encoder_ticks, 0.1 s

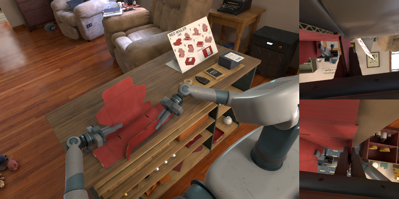R joints 50 34 -54 95 -70 62 -60, 587 -2 34, -12 89 -44, -99 -14 -1, 8. L joints 46 37 -39 72 124 -67 106, 708 156 48, 13 -97 -23, 99 15 -6, 3. Torso joints 588. Base. Camera -35 338 863, 66 -35 -66, -54 -83 -10
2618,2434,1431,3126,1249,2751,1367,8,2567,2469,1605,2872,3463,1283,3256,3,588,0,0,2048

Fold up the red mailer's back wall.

2623,2431,1426,3117,1249,2761,1369,5,2553,2464,1620,2867,3467,1276,3201,5,588,0,0,2048
